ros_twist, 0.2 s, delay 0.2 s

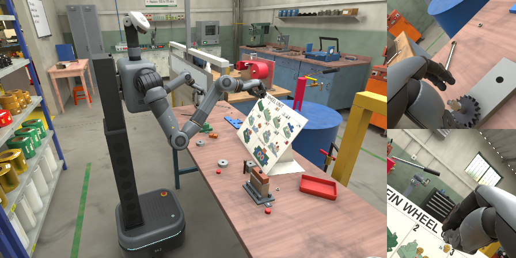R 609 -338 1117, 62 -14 -77, 75 -16 64, 0, tips 16 41 122, 24 52 125, 6 50 124, -13 41 61. L 557 350 896, -1 0 -100, -97 25 1, 73, tips 17 -2 124, 28 -91 125, 6 -92 125, -13 -40 67. Base. Camera -116 -1242 1485, 32 84 -44, 93 -37 -3

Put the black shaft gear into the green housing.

right_twist: {linear: {x: 0.002, y: 0.005, z: 0.000}, angular: {x: 0.00, y: 0.00, z: 0.00}}
right_gripper: {position: 0.000}
right_thumb: {thumb_x: 0.000, thumb_y: 0.000, thumb_z: 0.000}
right_index: {index_x: 0.000, index_y: 0.000, index_z: 0.000}
right_middle: {middle_x: 0.000, middle_y: 0.000, middle_z: 0.000}
right_ring: {ring_x: 0.000, ring_y: 0.000, ring_z: 0.000}
left_twist: {linear: {x: -0.003, y: 0.003, z: -0.066}, angular: {x: 0.00, y: 0.00, z: 0.00}}
left_gripper: {position: 0.073}
left_thumb: {thumb_x: 0.000, thumb_y: 0.000, thumb_z: 0.000}
left_index: {index_x: 0.000, index_y: 0.000, index_z: 0.000}
left_middle: {middle_x: 0.000, middle_y: 0.000, middle_z: 0.000}
left_ring: {ring_x: 0.000, ring_y: 0.000, ring_z: 0.000}
cmd_vel: {linear: {x: 0.000, y: 0.000}, angular: {z: 0.00}}
